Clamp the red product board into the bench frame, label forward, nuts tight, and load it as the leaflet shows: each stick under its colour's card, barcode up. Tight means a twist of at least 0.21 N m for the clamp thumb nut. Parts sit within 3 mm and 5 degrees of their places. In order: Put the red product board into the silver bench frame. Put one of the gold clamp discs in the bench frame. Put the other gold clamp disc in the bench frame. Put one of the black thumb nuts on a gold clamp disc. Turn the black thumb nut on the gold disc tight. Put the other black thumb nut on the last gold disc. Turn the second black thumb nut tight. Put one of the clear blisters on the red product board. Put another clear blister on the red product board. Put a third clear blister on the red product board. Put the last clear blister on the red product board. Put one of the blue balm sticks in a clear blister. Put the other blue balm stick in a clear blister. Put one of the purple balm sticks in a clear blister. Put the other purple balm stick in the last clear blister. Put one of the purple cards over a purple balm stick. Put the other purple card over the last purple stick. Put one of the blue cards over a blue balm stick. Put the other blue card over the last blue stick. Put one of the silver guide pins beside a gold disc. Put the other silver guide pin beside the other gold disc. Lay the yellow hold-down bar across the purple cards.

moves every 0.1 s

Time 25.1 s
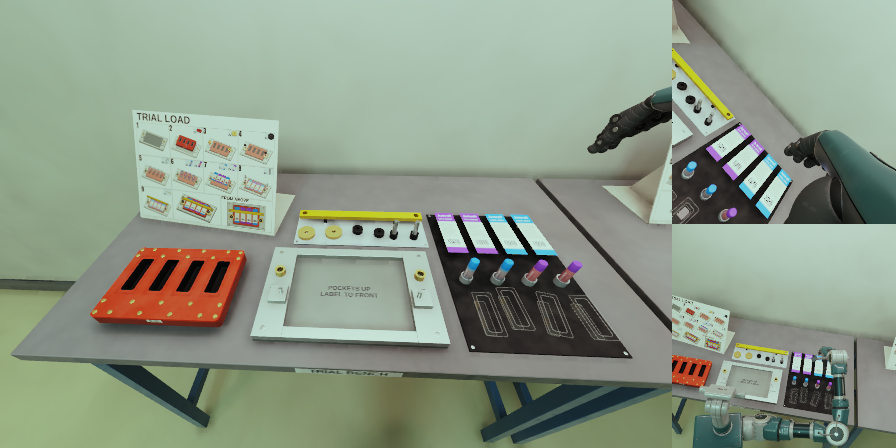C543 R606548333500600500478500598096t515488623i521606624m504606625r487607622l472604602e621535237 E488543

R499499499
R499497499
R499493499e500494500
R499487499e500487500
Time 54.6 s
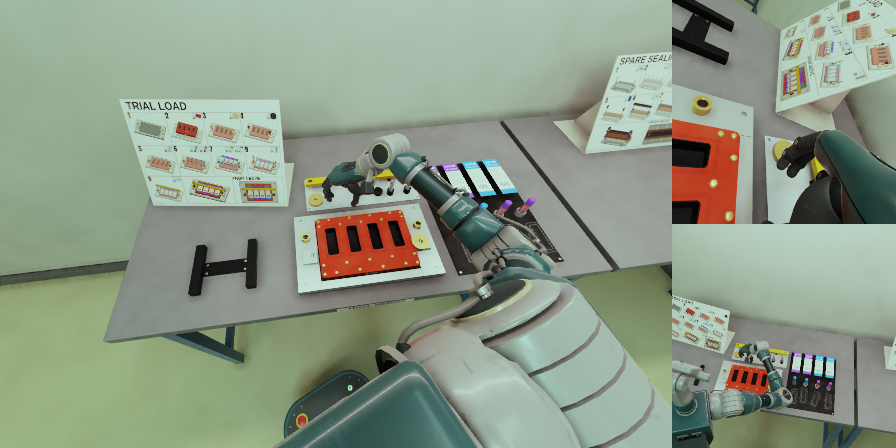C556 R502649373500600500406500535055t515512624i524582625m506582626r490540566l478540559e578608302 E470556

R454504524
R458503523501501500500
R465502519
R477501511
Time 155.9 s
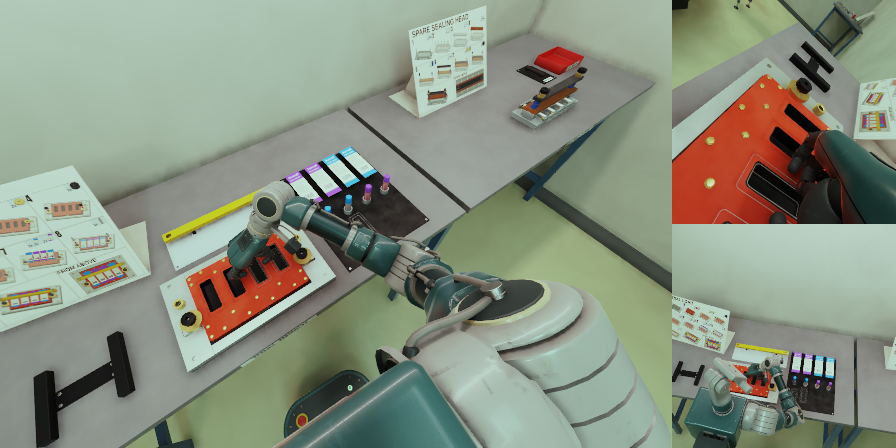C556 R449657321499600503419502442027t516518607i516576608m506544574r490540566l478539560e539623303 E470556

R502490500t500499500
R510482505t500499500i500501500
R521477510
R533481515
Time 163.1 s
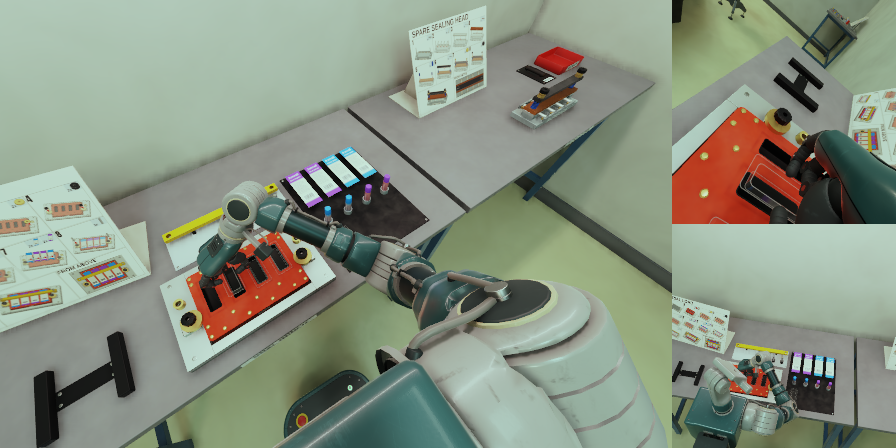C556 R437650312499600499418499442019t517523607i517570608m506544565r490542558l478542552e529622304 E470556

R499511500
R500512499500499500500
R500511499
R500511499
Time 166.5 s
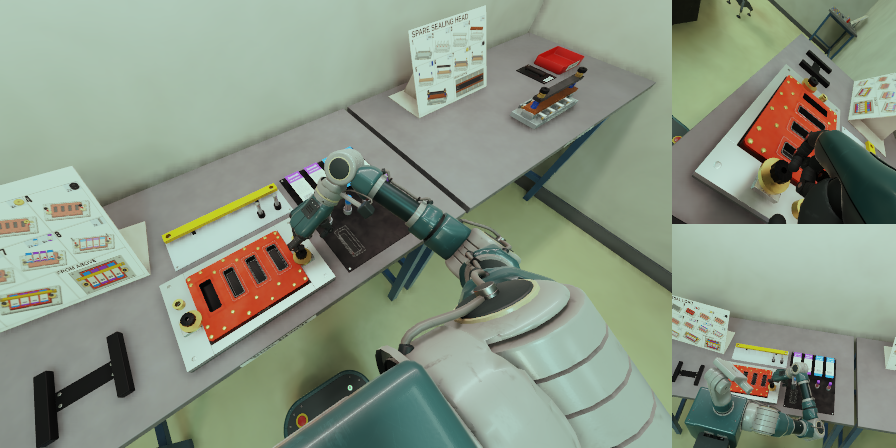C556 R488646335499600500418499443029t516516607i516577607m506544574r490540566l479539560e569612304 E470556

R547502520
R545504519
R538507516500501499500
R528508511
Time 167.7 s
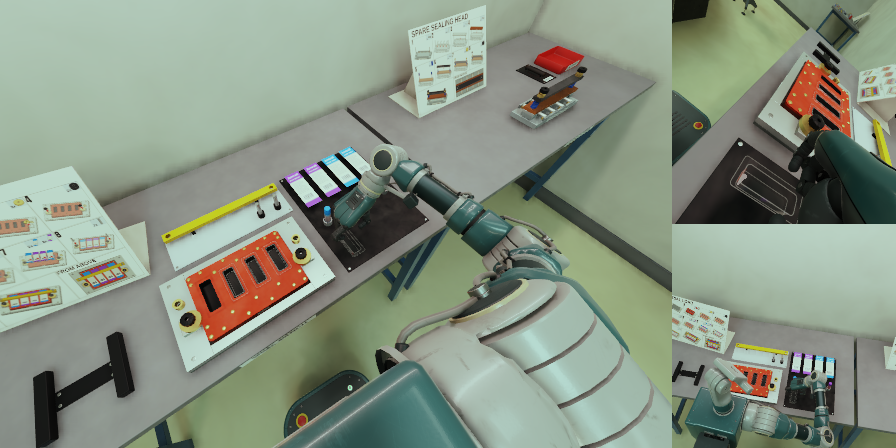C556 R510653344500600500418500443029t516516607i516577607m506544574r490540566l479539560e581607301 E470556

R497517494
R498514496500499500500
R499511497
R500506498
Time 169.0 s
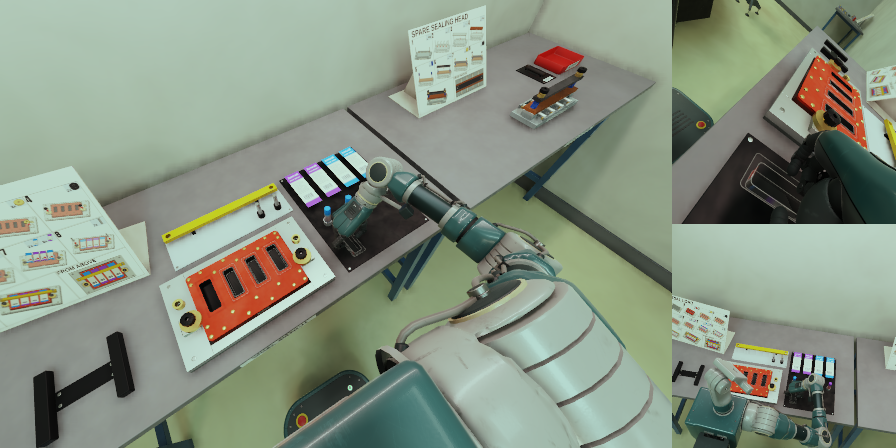C556 R509660343500600500419500442020t516522606i517571607m506544571r491540564l479539557e580609299 E470556

Rt500503500i500497500m500500497r500500497l501501498
Rm500500497l500500498
Rt501504500m500500497r500500497l500500498
Ri501496499m500500497l500500498
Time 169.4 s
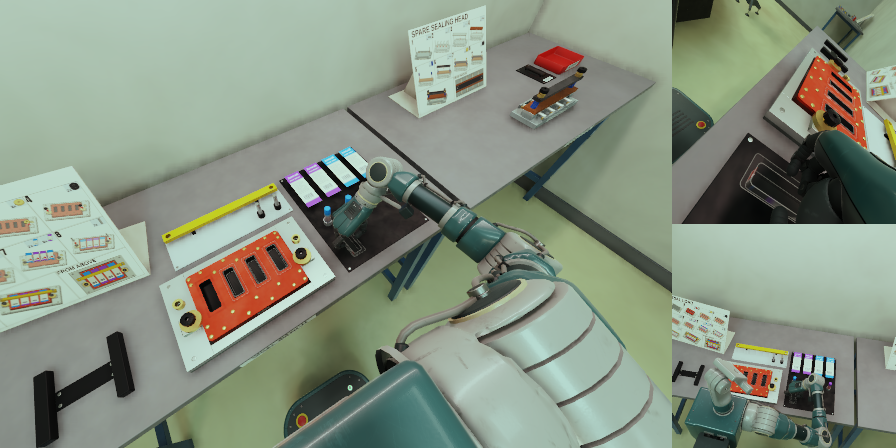C556 R509660343500600500419500442020t516523606i517571607m506544567r491540560l479539554e580609299 E470556

Rm500500497r499501498
R499500499m500501498l500501499
R499499499
R500498499t500504499r500501499l500501499
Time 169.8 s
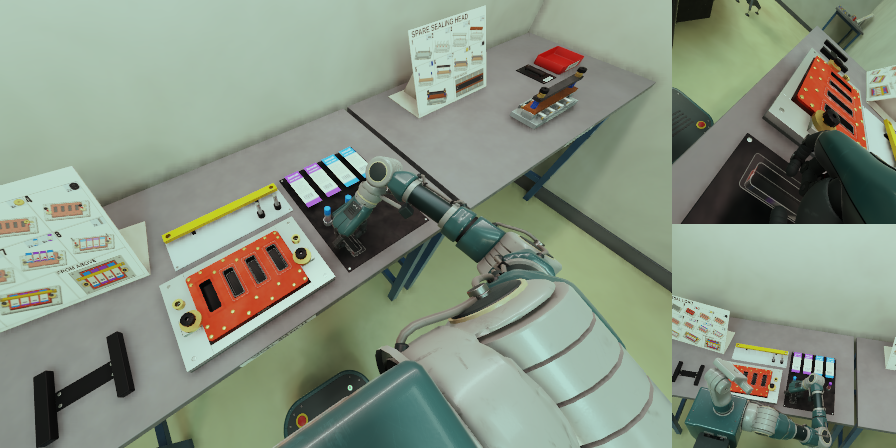C556 R509660343500600500419500442020t517523607i517571607m506545565r490541559l479540553e580609300 E470556

R500496499
R499492498
R499488498
R497481497
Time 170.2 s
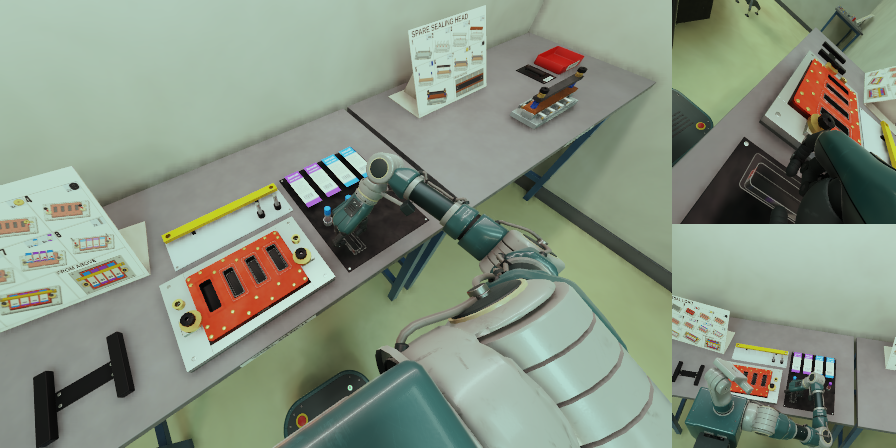C556 R509656343500600500419500442020t516523607i517571607m506545565r490541558l478541552e580608300 E470556

R491474495
R478472490
R466474484
R457481479e477512507
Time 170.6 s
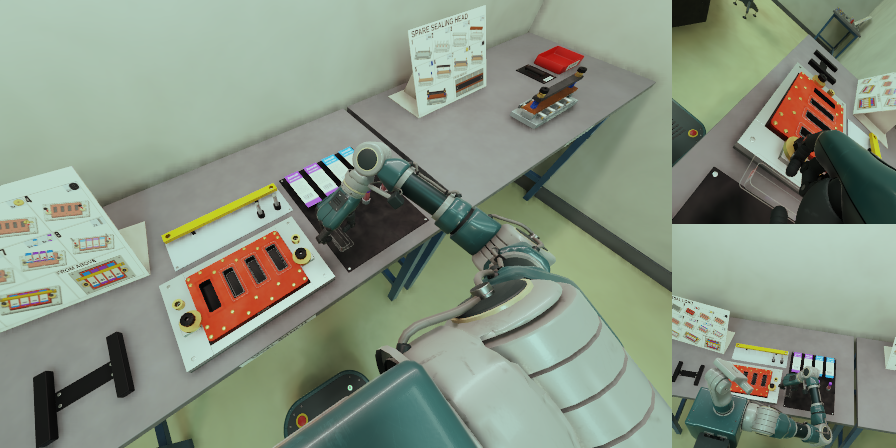C556 R498645338500600500419500442020t516523607i517571607m506545565r490541558l478541552e578608303 E470556

R454487478
R453491477
R454493477
R454496477
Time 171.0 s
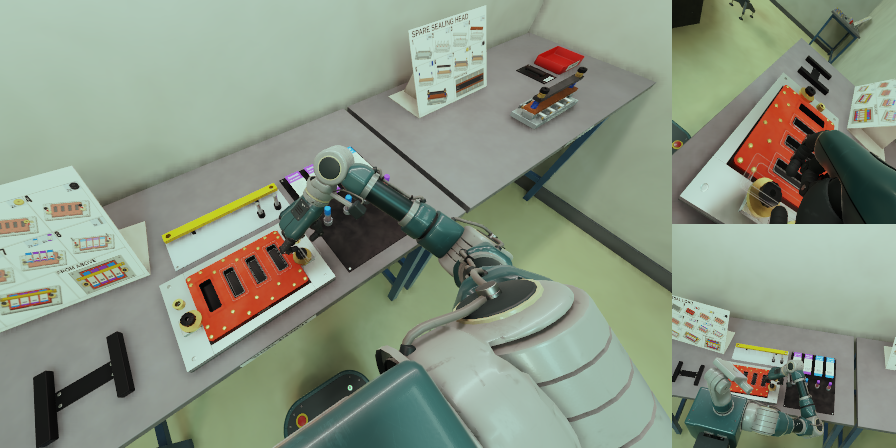C556 R478641329501600500419500442020t516523607i517571607m506545565r490541558l478541552e565613306 E470556

R453497477499501501500
R453498477
R453499477
R453500477
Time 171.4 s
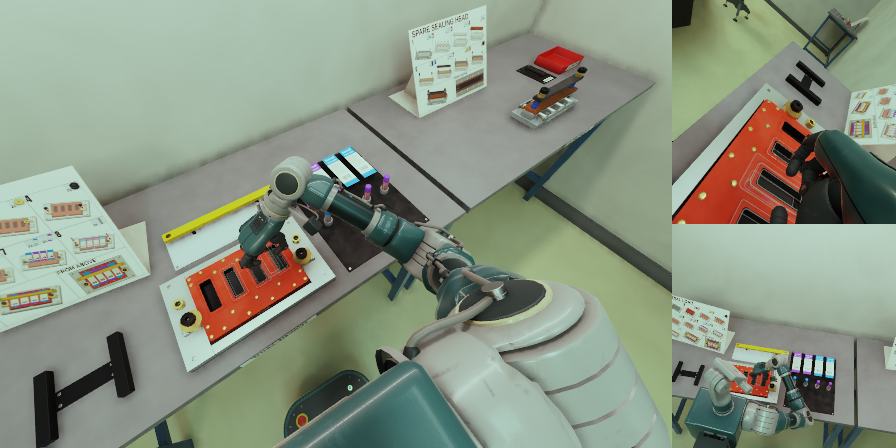C556 R458641319500600499418499443020t516523607i517571607m506545565r490541558l478541552e549618307 E470556

R454501477
R454502477e459507495
R454503477
R454506478
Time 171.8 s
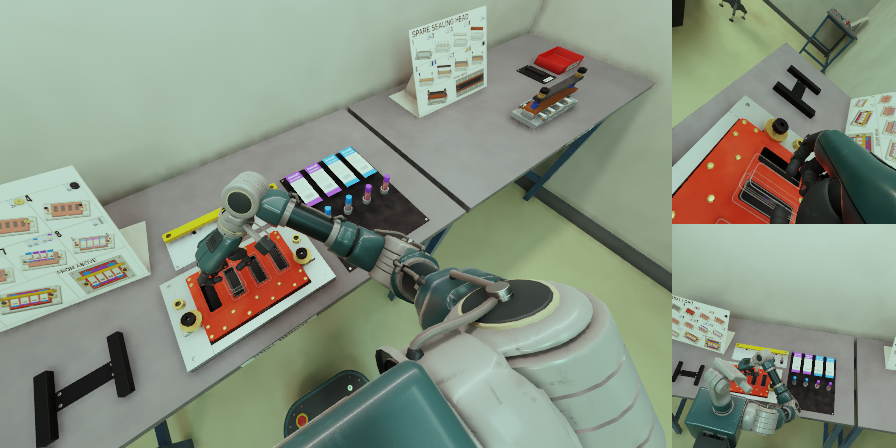C556 R438643310500600499418499443020t516523607i517571607m506545565r490541558l478541552e531621306 E470556

R457510479e467498498
R467515483e479495502
R480518489i500497500r500501499
R491513495
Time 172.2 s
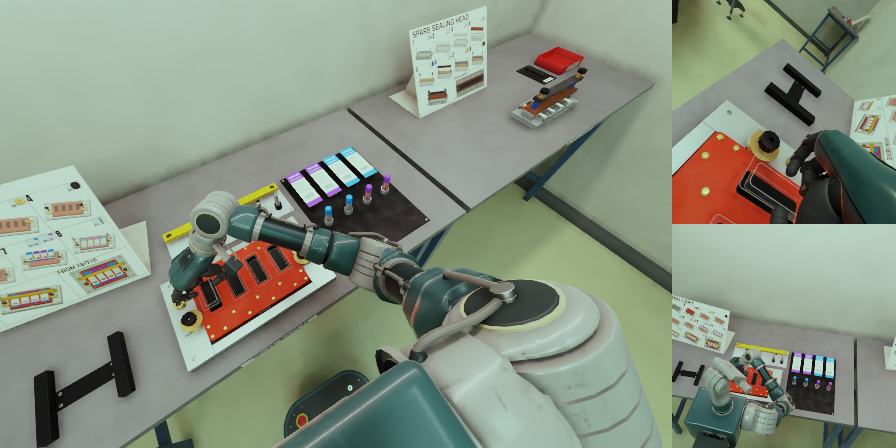C556 R426649304500600499418499443020t516523606i517571608m506545565r490542557l478541552e521620305 E470556

hold
hold
hold
R500505499
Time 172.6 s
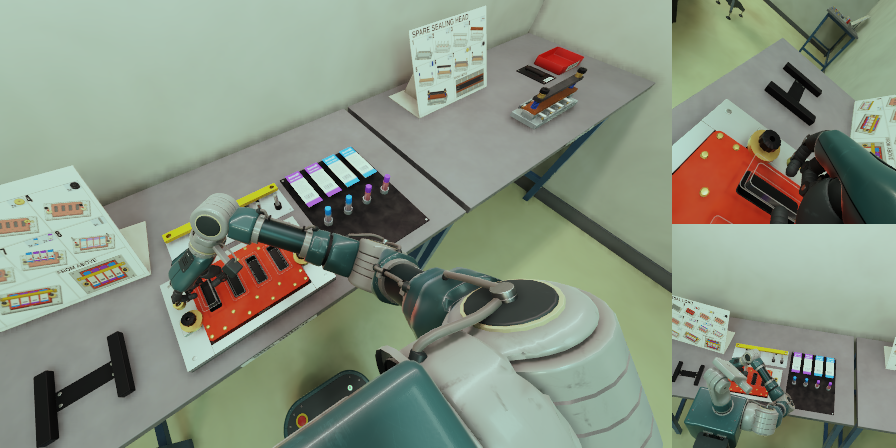C556 R425650304500600499418499443020t516523606i517571608m506545565r490542557l478541552e520620305 E470556

R499510499
R499512499
R500511499
R500511498
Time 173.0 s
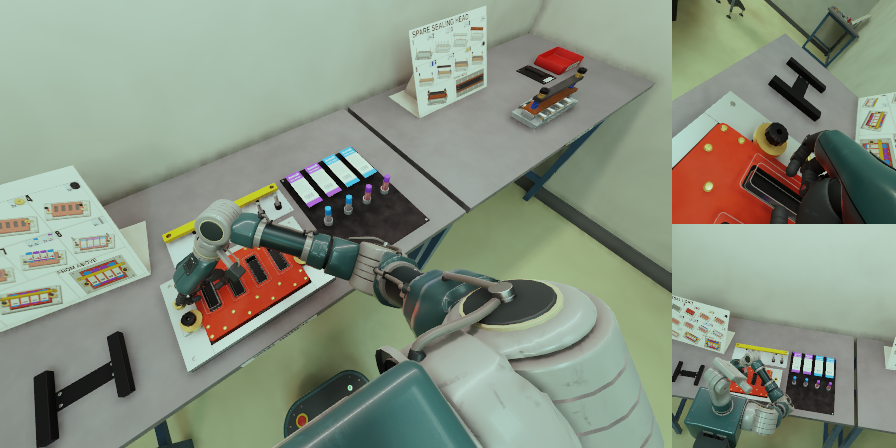C556 R425655304500600499418499443020t516523606i517571608m506545565r490542557l478541552e521621303 E470556

R499511498t501503499i500497499
R499507499t500501500i500499500
Rt500499500i500501500
Rt500498500i500502500
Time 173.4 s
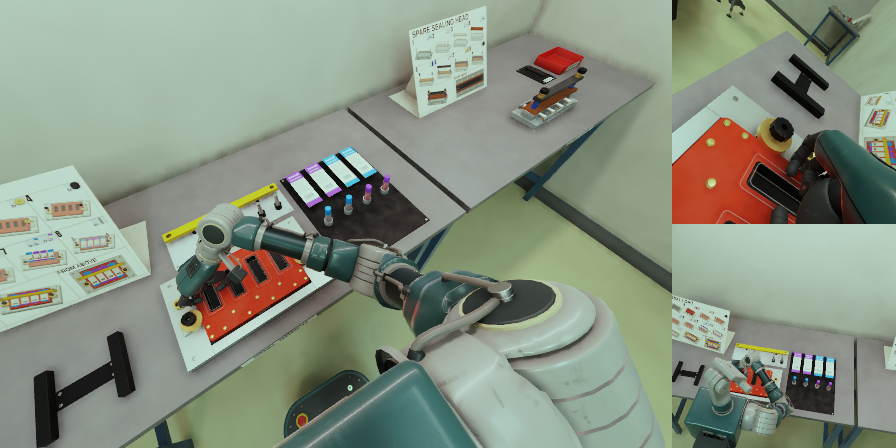C556 R425658304500600499418499443020t516523607i517571608m506545565r490542557l478541552e521622303 E470556

Rt500497500i500503500
Rt500497500i500503500
Rt499496500i499505500m500499503r500500502l500500502
Rm500499505r500499504l501498503
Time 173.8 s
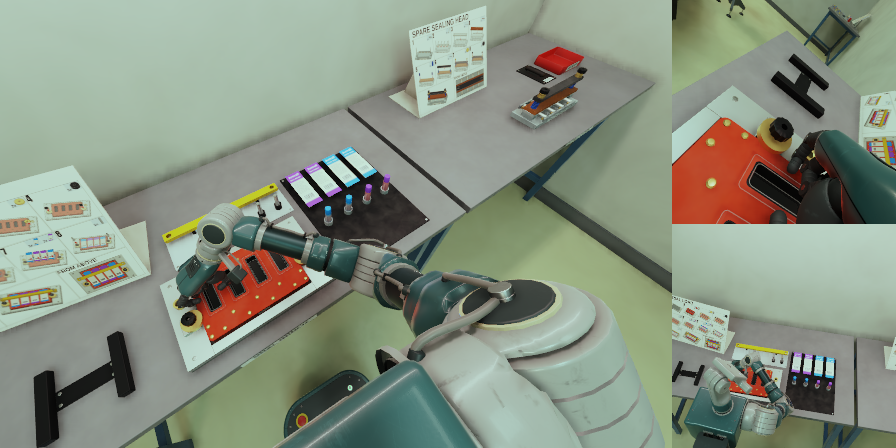C556 R425657304500600499418499443027t516519607i516576608m506544567r490542558l478541553e521622303 E470556

Rt500498500i499502499m500500506l501497503
Rm500500506l501498503
Rr500500502l500500502
Rl500500502
Rm500500501r500500502l500500502
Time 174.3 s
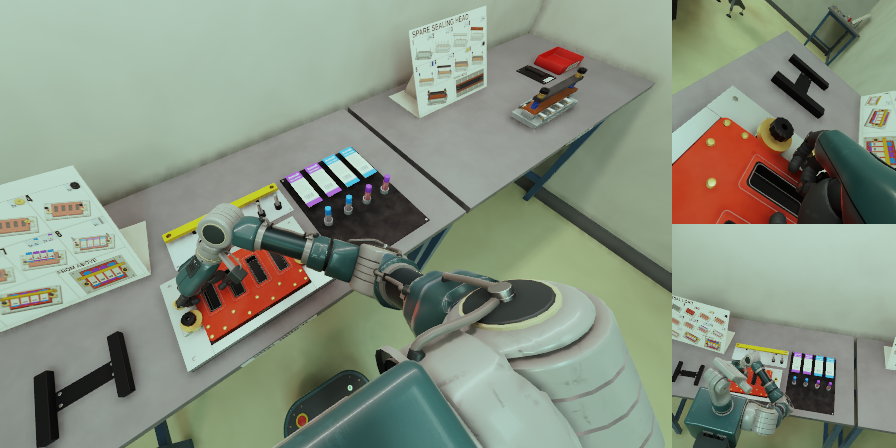C556 R425657304500600499418499443028t516517607i516577607m506544574r490541563l479538558e521622303 E470556

Rr500500502
hold
R500497498r500500502l500501501
R499486498
R499474499r500499501
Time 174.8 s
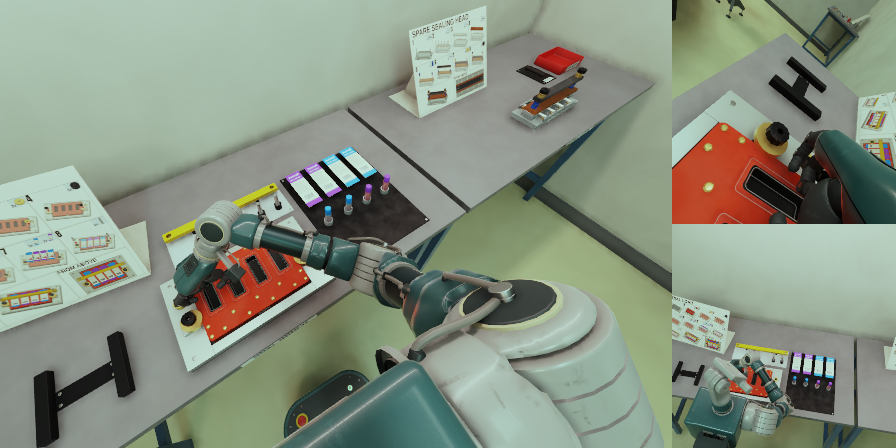C556 R425653304500600499418499443028t516517607i516577607m506544574r490541565l479539559e521621303 E470556

R499468499r500499501
R500470499
R500482499
R500494499
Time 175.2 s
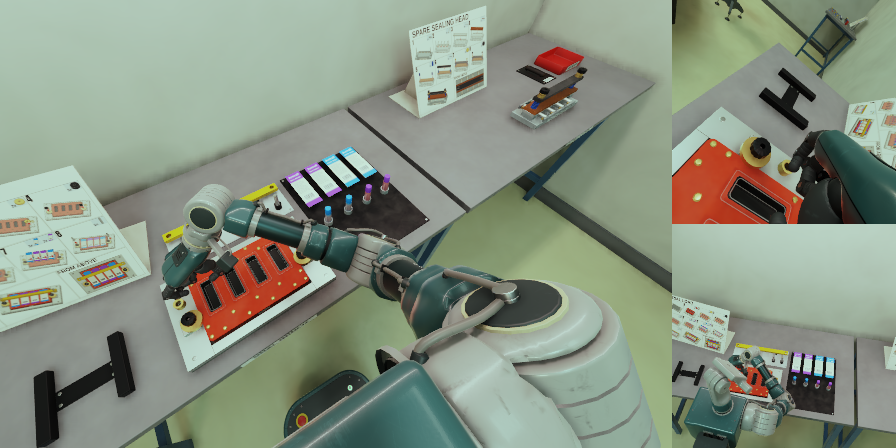C556 R425643304500600499418499443028t516517607i516577607m506544574r490540566l479539559e519619306 E470556

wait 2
Ri500500501
Rt501498504i499503506
Rt502491512i498512514
Rt501481516i499522515
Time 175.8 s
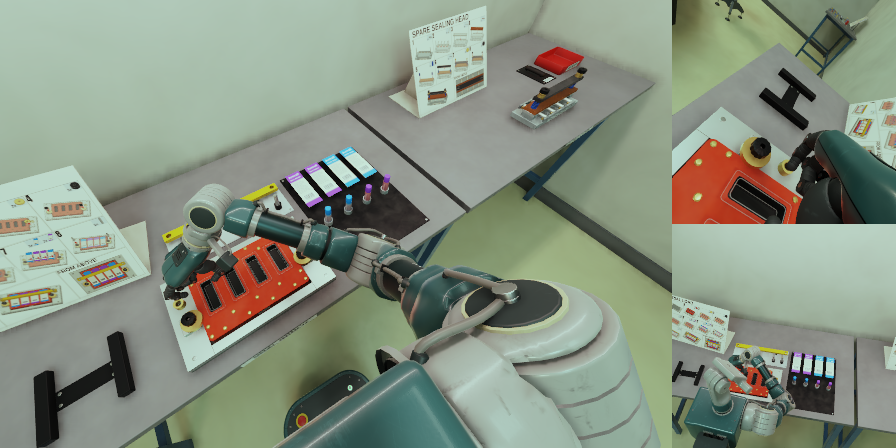C556 R425644304500600499418499443038t517512615i514586619m506544574r490540566l479539559e519618306 E470556

Rt497476512i501523509
Rt499481505
Rt499489500
Rt500496499i500501500
hold
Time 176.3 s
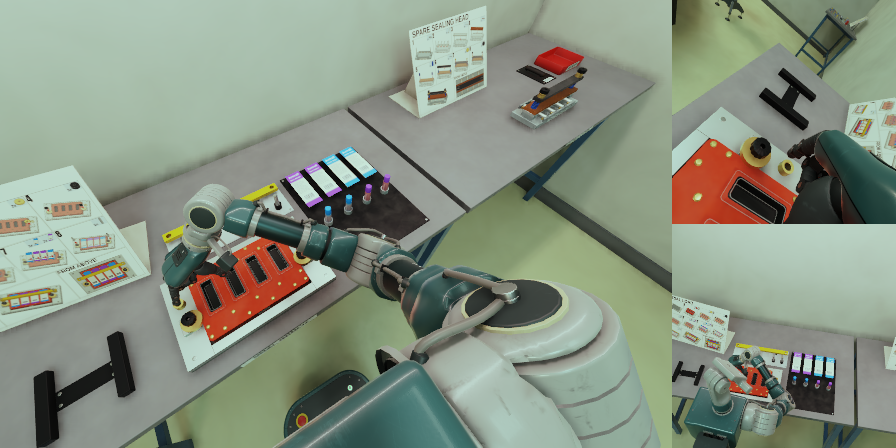C556 R425644304500600499418499443071t516488623i516605624m506544574r490540566l479539559e519618306 E470556

R501499500501500500500t499506501i499498501
R510499506504500502500t500512501i500493501
R521499513507500505500t500515501i500488501
R532499521510500507500t500512500i500488501
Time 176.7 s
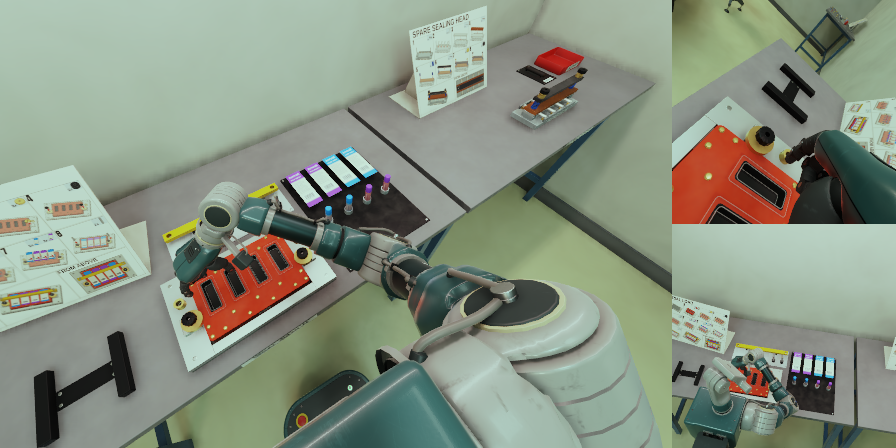C556 R431643309495600506418499443052t515502625i515595625m506544574r490540566l479539559e526619307 E470556

R539498527511500508500t500512500i500487500
R542498529512500508500t500513500i500488500
R541498529512500508500t500514500i500489500
R540498528511500508500t500511500i500488500
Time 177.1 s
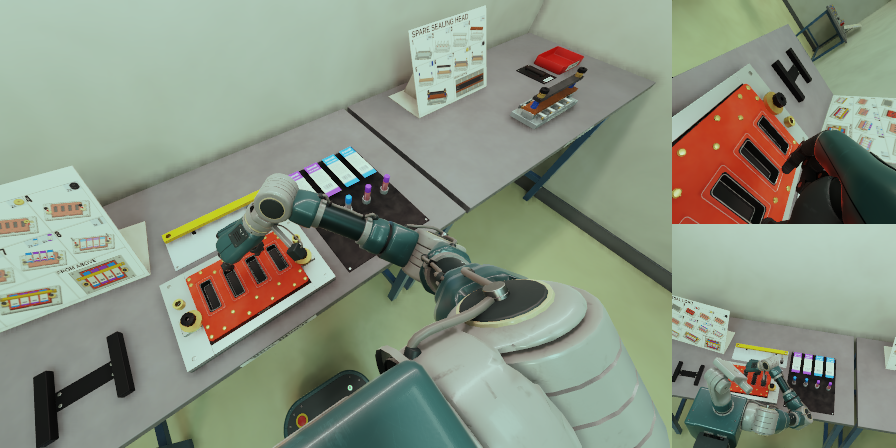C556 R448642323482596524418499442030t515517625i515580626m506544574r490540566l479539559e547618308 E470556

R541498528511500507500t500501500i500495500e550492492
R542499529512500507500t500502499i500495499m500500499r500500499l500500499
R541499529512500508500t500499500i500498500m500500501r499500500l501500500
R541499529511500508500t500503500i500496500l500500501
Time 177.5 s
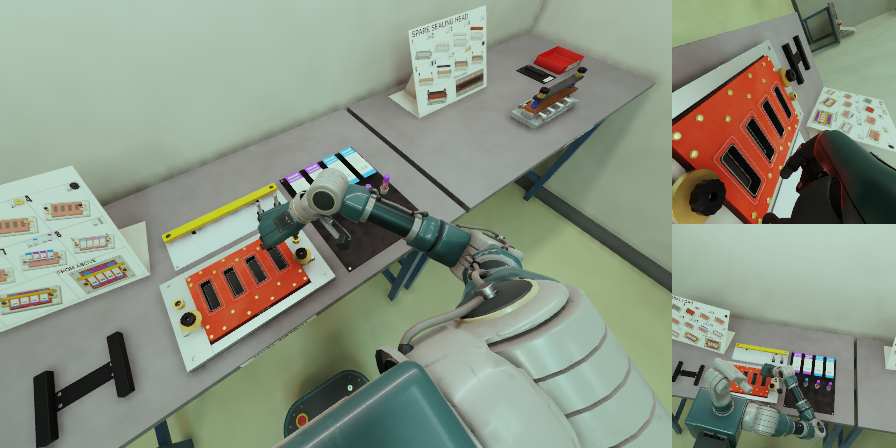C556 R466641336471587539418499442024t515519624i515574625m506544574r490540566l479539559e569613304 E470556

R541499529511500507500t500503500i500496500m500500501r500500501l500500501
R541499529512500507500t500502500i500498500
R541499529512501508500t500507499i500494499m500500497r500500498l501500498e537480483
R541499529512501508500t499500500i499500500m500500499r500500499l501500500e532482481
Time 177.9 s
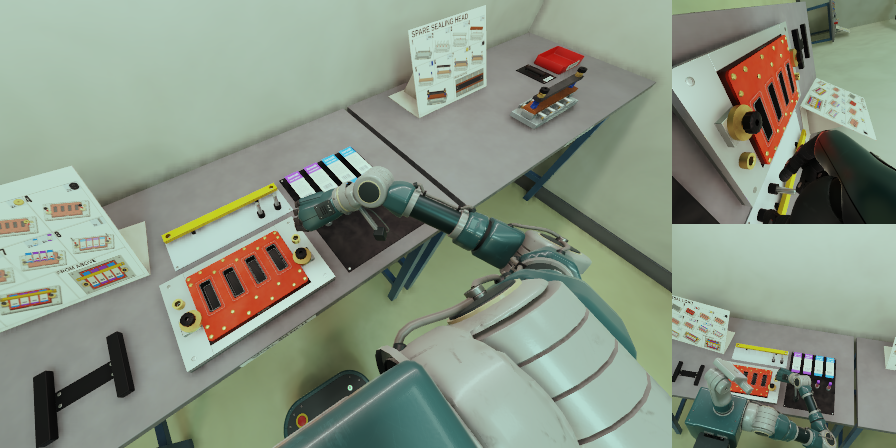C556 R484640350461575554418499442017t515524624i515569625m506543573r490540565l479539559e587604298 E470556

R540500528513500508500t500504499i500496499l500500499e526485481
R534500524512500507500t500499501i500501501m500500502r500500501l500500501e518492482
R526500518509500505500
R514500509505500503500
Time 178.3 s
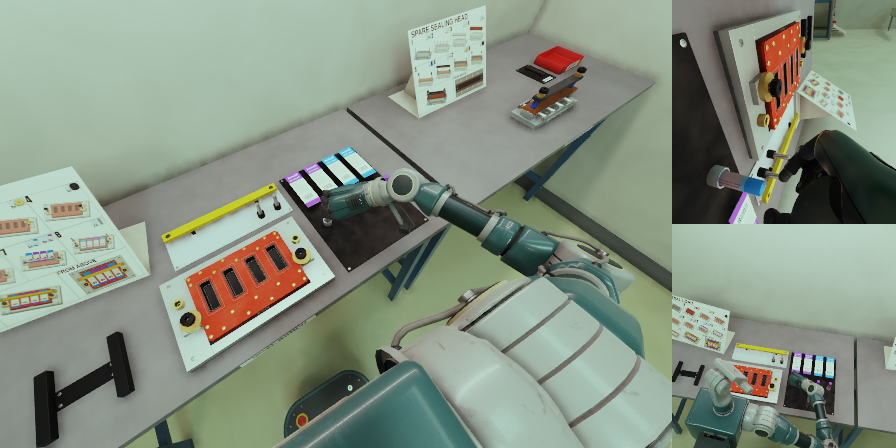C556 R497640360454562564419500442018t515524625i515570626m506543574r490540566l479539559e595600290 E470556

R504500502t500499500
hold
hold
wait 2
R499499498
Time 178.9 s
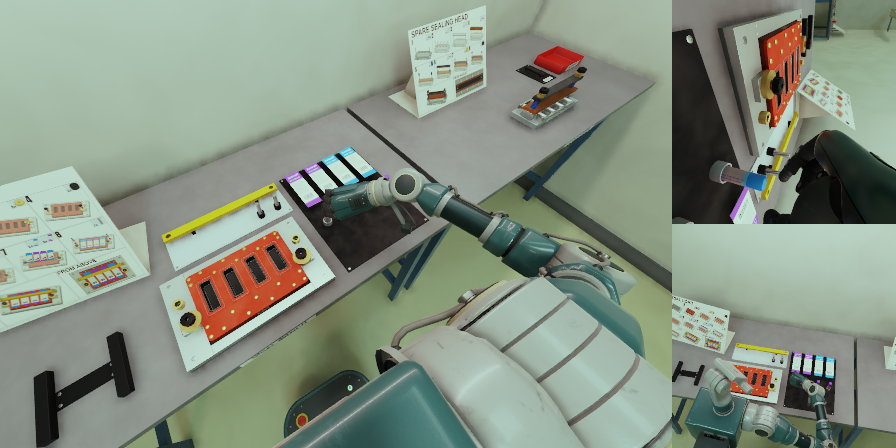C556 R497640361454562564419500442019t515523625i515570626m506543574r490540566l479539560e595600289 E470556

R498499498
hold
hold
hold
R496508499
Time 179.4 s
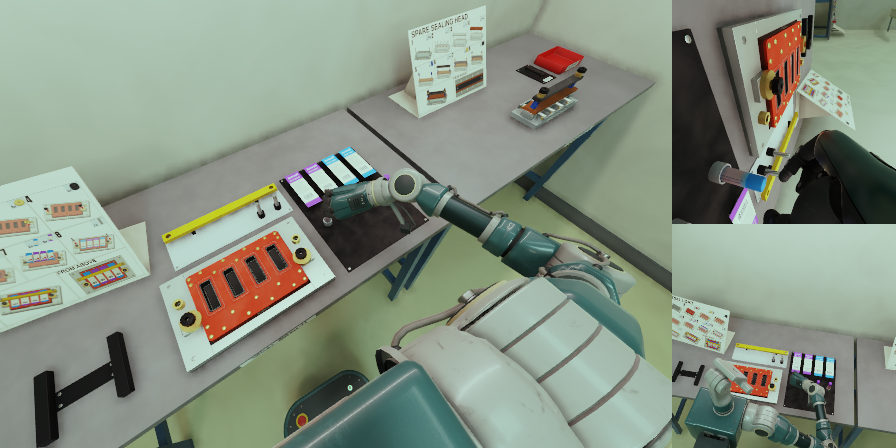C556 R497640361454562564419500442019t515523625i515570626m506543574r490540566l479539560e595600289 E470556

R492517499
R493517499
R497513498
R499507498
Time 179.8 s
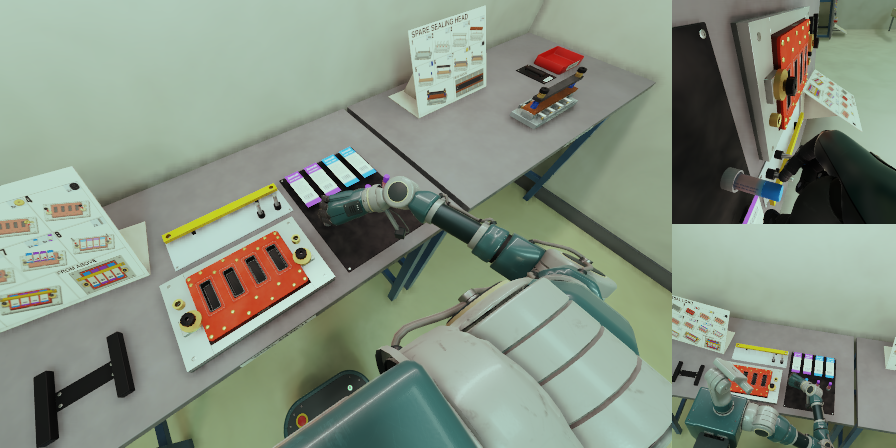C556 R495646361454562564419500442019t515523625i515570626m506543574r490540566l479539560e592605289 E470556

hold
hold
Rt500503500i500496500
Rt500506500i500493500
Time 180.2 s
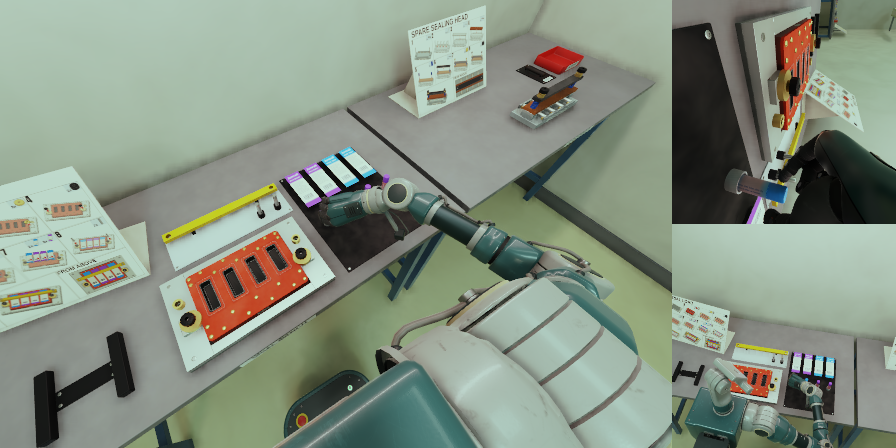C556 R495647361454562564419500442016t515524625i515568626m506543574r490540566l479539560e592605289 E470556

hold
Rt500505500i500493500
Rt500505500i500493500
Ri501493500
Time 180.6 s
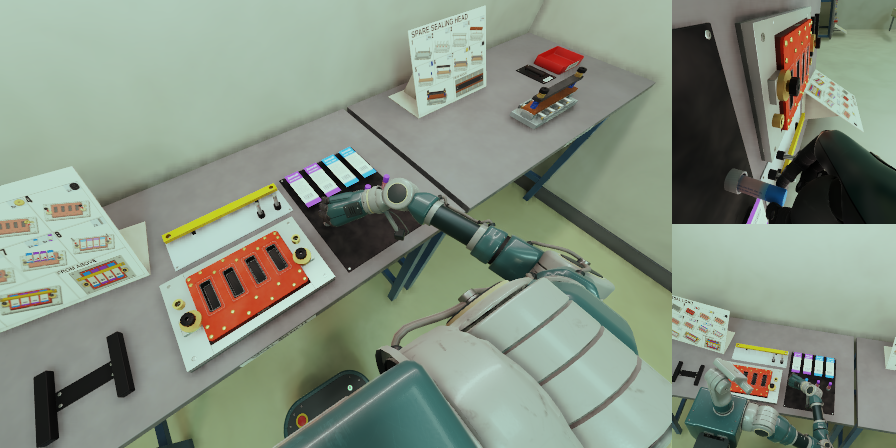C556 R495647361454562564419500442007t515530625i515561626m506543574r490540566l479539560e592605289 E470556

Rt500501500i501496499
Rt500506498i501492497m500500499r500500499l500500499
Rt501512496i502488495m500500497r500500497l500500497
Rt501516495i502486495l501500497
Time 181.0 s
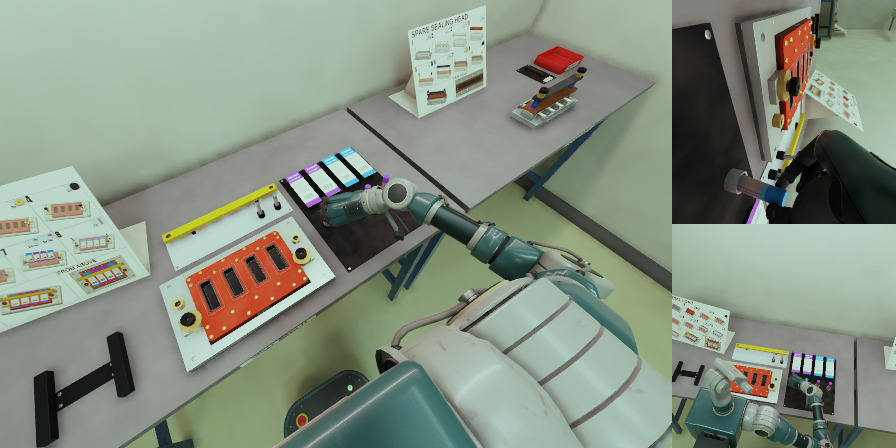C556 R495647361454562564419500442006t515530624i516558625m506544573r490540564l478539558e592605289 E470556

Rm500500497r500500497
Rt501516495i502486495m500500497r500500497l501501498
Rm500500497l501500498
Rm500500497r500500497l500500498
Rm500500497r500500497l500500498
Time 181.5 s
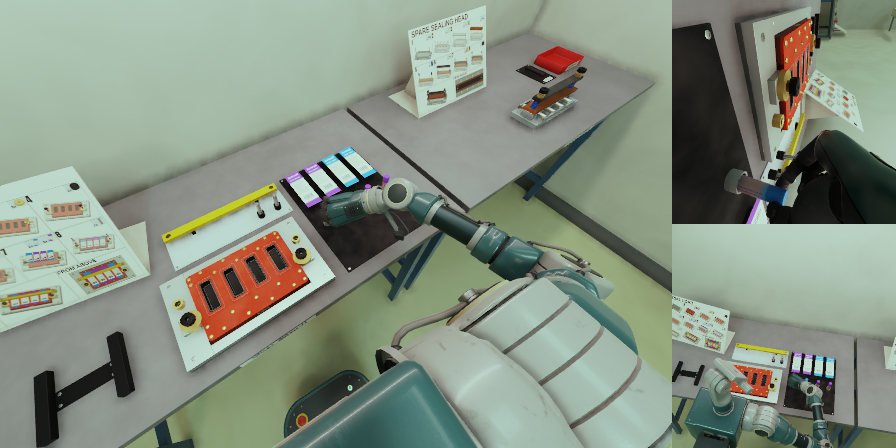C556 R495647361454562564419500442005t515531624i516559626m506544568r490540560l479540554e592605289 E470556

hold
Rm500500497r500501498l500501498
hold
Rm500500497r500501498l500501498
R500499499
hold
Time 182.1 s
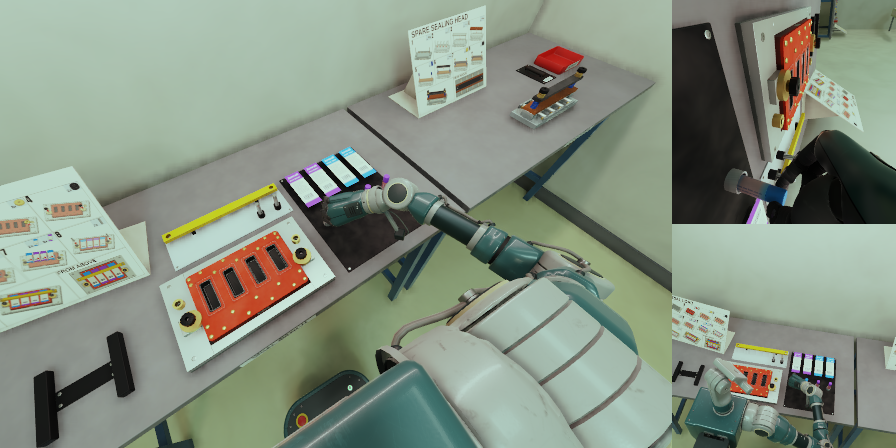C556 R495647361454562564419500442005t515531624i516559626m507544564r490541557l478541551e592605289 E470556

Rt502515496m500501499r499502499l500501499
hold
R499498499
R499495499
R499490499
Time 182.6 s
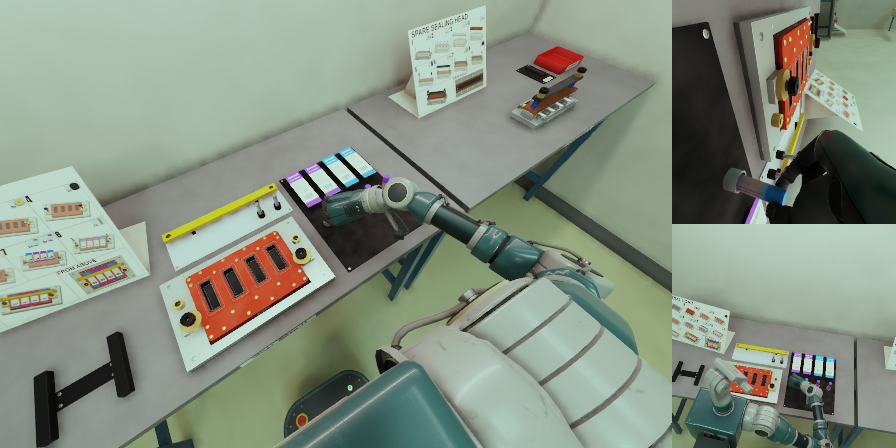C556 R495646361454562564419500442006t515531624i516559626m507545563r490543556l478542550e592605289 E470556

R500487499
R497484497499500499500
R490480493497500497500
R480480487493500495500
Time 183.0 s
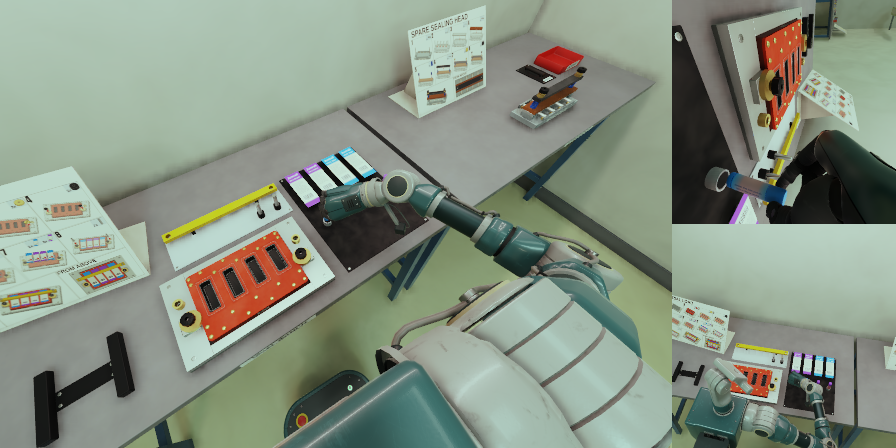C556 R493640360456564563418500442006t515531624i516559626m507545563r490543556l478542550e593601292 E470556

R470484480488500492500
R463489476486500490500
R460493474486500490500
R459495473486499490500
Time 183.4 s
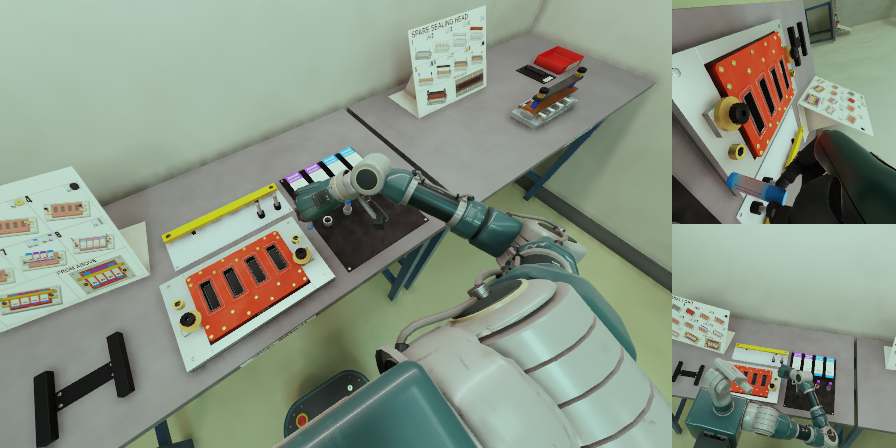C556 R479636350466580549418500442006t515531624i516559626m507545563r490543556l478542550e583602303 E470556

R459496472485499490500
R458498472485500490500
R457499472486500490500
R458499472486500490500
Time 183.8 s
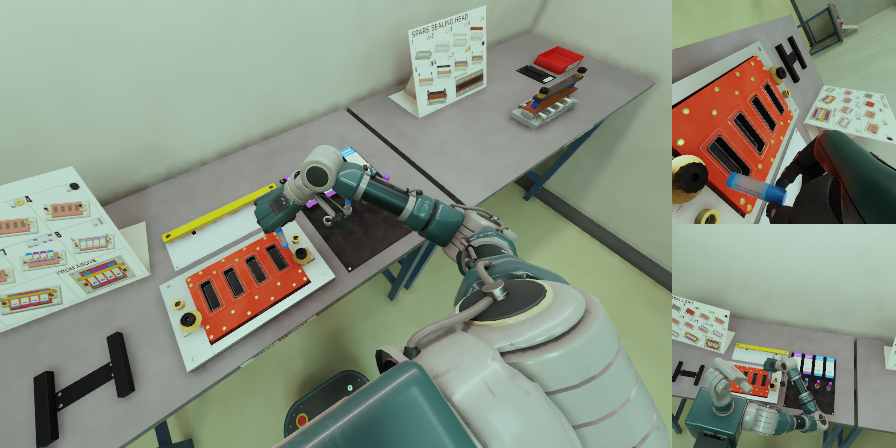C556 R461635338479593530419501442006t515531624i516559626m507545563r490543556l478542550e563608312 E470556

R458500473486500490500
R458502473486500490500
R458502472486500490500
R459503472486500491500
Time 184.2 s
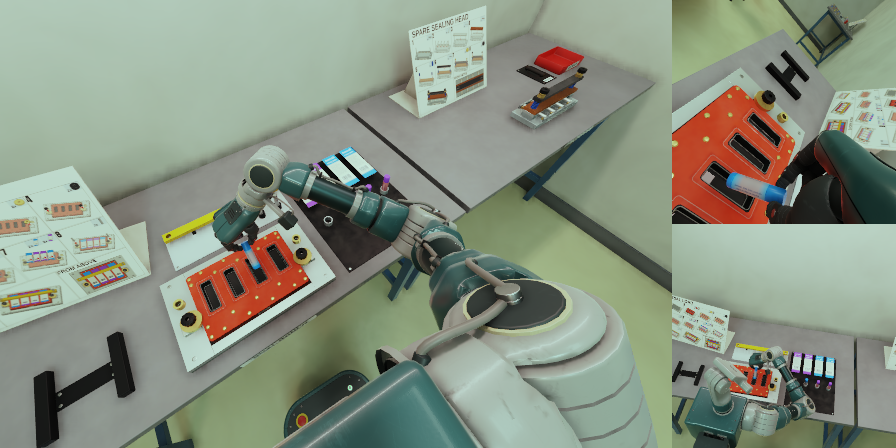C556 R444637326495599509419501442006t515531624i516559626m507545563r490543556l478542550e539610317 E470556

R459504473486500491500
R460506475486500490500
R462508475486500490500
R468512478488500492500
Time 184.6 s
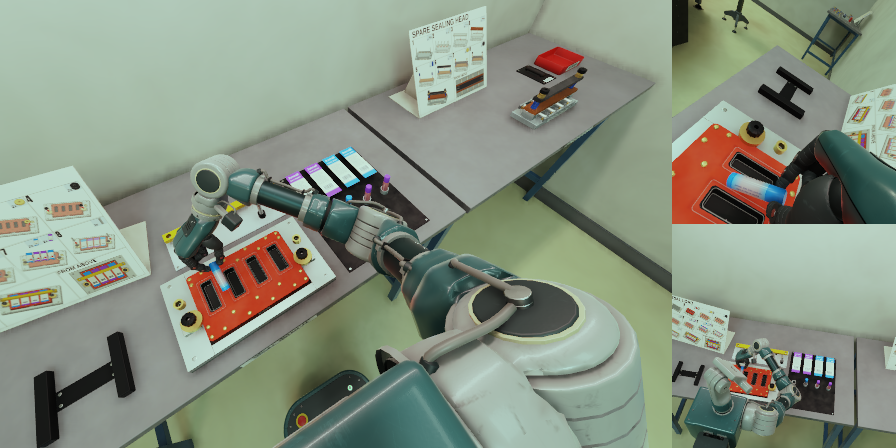C556 R428640314510599487419500442006t515531624i516559626m507545563r490543556l478542550e517609315 E470556

R477515484491500494500
R487513491495500496500
R495506496
hold
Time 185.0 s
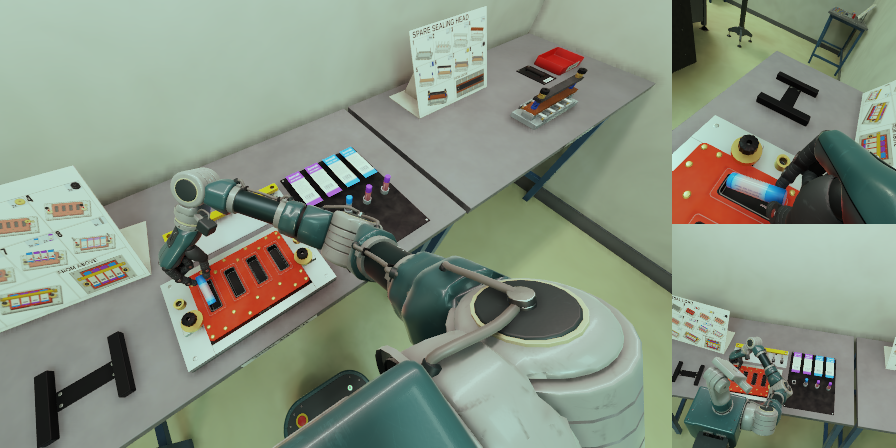C556 R421644310517596478419500442006t515531624i516559626m507545563r490543556l478542550e508608313 E470556

hold
R500500499500501500500
hold
R499503498500499500500
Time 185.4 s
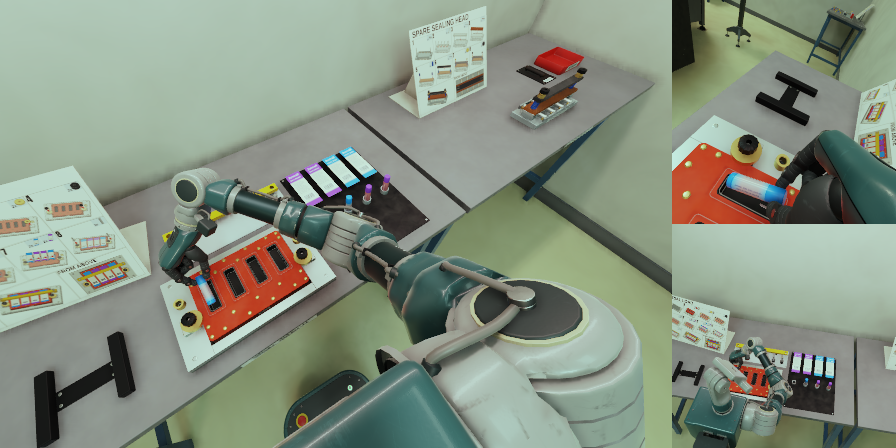C556 R421644310516596478418500442006t515531624i516559626m507545563r490543556l478542550e508609313 E470556

R499510497499498499500
R499514497499498498500
R499513497499498498500
R499510498
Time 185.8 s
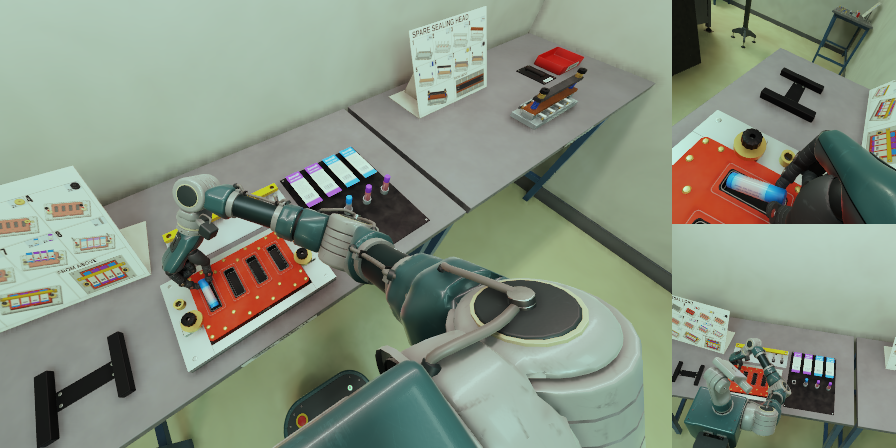C556 R421650309519595477420501440006t515531624i516559626m507545563r490543556l478542550e506609311 E470556

R500509499
R500507499t501508498i501493498
Rt500499500i500499500
Ri500501500
